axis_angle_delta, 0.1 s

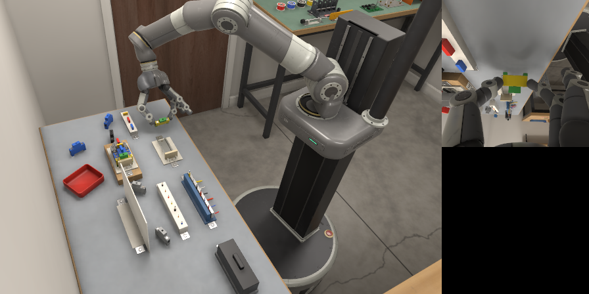R 462 -375 955, 8 50 -87, -99 17 1, 48, tips 0 -37 176, 30 99 175, 0 34 178, -30 103 173. Camera 983 539 1831, -49 -53 -70, -79 61 9

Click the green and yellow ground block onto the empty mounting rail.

position: -0.3 0.5 -0.6; rotation: 0.98 -0.20 -0.03 16.1; gripper: 3.4; thumb: 0.0 0.7 -0.2; index: 0.0 0.0 0.0; middle: 0.0 -1.0 -0.2; ring: 0.0 -0.1 0.1
